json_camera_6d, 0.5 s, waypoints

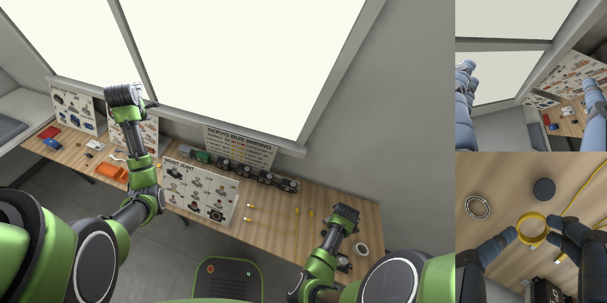R 519 350 887, -1 59 81, -87 39 -29, 34, tips 0 -25 145, 12 26 147, -12 26 146. L -372 -217 773, -22 -48 85, 10 86 51, 126, tips 0 75 145, 12 -74 147, -12 -74 147. Base. Camera 1747, 0 -59 -81
{"right": {"position": [0.519, 0.350, 0.887], "rotation": [0.486, 0.709, -0.511, -0.874, 0.387, -0.293], "gripper": 0.034, "thumb": [0.000, -0.025, 0.145], "index": [0.012, 0.026, 0.147], "middle": [-0.012, 0.026, 0.146]}, "left": {"position": [-0.372, -0.217, 0.773], "rotation": [0.970, -0.197, 0.142, 0.099, 0.856, 0.507], "gripper": 0.126, "thumb": [0.000, 0.075, 0.145], "index": [0.012, -0.074, 0.147], "middle": [-0.012, -0.074, 0.147]}, "base": [0.000, 0.000, 0.000]}

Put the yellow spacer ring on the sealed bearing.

{"right": {"position": [0.544, 0.479, 0.789], "rotation": [0.129, 0.801, -0.585, -0.992, 0.095, -0.089], "gripper": 0.019, "thumb": [0.000, -0.014, 0.141], "index": [0.012, 0.016, 0.145], "middle": [-0.012, 0.017, 0.144]}, "left": {"position": [-0.372, -0.217, 0.774], "rotation": [0.970, -0.197, 0.142, 0.100, 0.856, 0.507], "gripper": 0.126, "thumb": [0.000, 0.075, 0.145], "index": [0.012, -0.074, 0.147], "middle": [-0.012, -0.074, 0.147]}, "base": [0.000, 0.000, 0.000]}
